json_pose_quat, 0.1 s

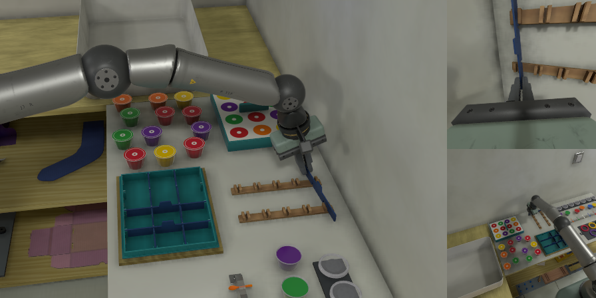R 831 54 31, 29 6 -95, -95 -10 -30, 4. Camera 471 -909 843, 14 79 -60, 99 -17 1
{"arm": {"position": [0.831, 0.054, 0.031], "rotation": [0.123, -0.737, 0.659, -0.091], "gripper": 0.004}}

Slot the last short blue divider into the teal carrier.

{"arm": {"position": [0.831, 0.054, 0.036], "rotation": [0.137, -0.734, 0.660, -0.081], "gripper": 0.000}}
